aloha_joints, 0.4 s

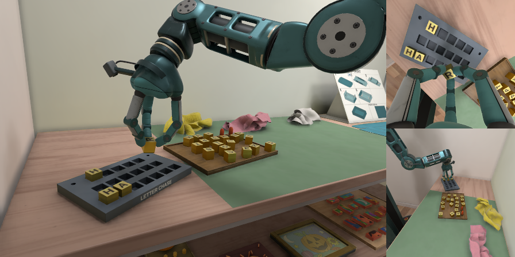R joints -7 15 90 42 -94 95, 484 130 97, 14 4 -99, 12 -99 -3, 19, tips 0 -20 152, 12 7 151, -17 10 152. Torso joints 777. Camera 109 419 248, 64 -72 -26, -73 -68 6
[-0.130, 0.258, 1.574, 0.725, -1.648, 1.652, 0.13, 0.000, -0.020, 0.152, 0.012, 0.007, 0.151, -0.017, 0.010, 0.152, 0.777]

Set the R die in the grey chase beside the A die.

[-0.189, 0.225, 1.612, 0.661, -1.480, 1.978, 0.03, 0.000, -0.010, 0.147, 0.006, 0.004, 0.148, -0.004, 0.005, 0.146, 0.777]
